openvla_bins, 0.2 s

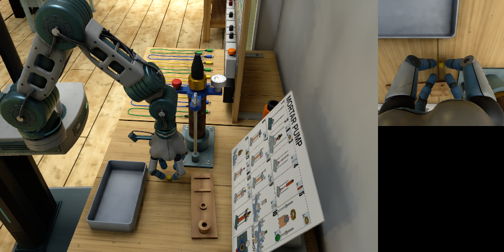R -61 136 967, 1 74 67, 77 -43 47, 35, tips 0 -27 157, 27 0 158, 0 27 158, -27 0 158. Base. Camera 794, -1 -74 -67

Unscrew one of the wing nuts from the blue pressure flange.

126 112 115 128 128 128 76 128 124 128 132 128 128 128 132 128 125 128 128 128 128 128
